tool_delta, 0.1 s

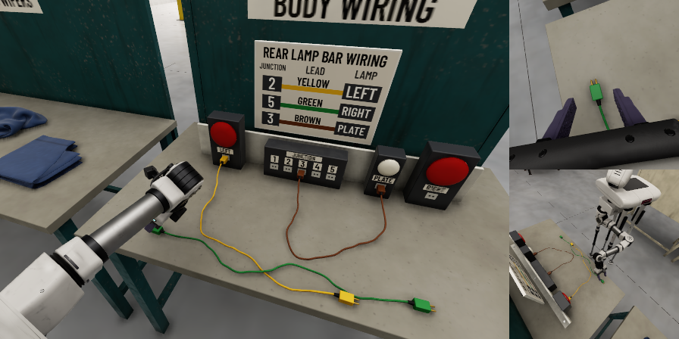R -267 535 459, -52 82 23, 40 0 92, 60. Base. Camera 604, 0 62 79, 100 0 0

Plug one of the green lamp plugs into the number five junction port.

R502501516501500498478 B500500500
